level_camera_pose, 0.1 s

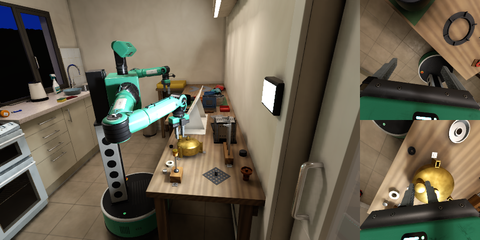R -24 462 947, 0 100 -1, 80 1 59, 27. L -149 388 1795, 0 100 0, 40 1 -92, 110. Base. Camera 566, -2 36 93, 100 5 0
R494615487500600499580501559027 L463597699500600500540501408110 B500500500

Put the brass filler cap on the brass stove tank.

R494616487499600499599501517000
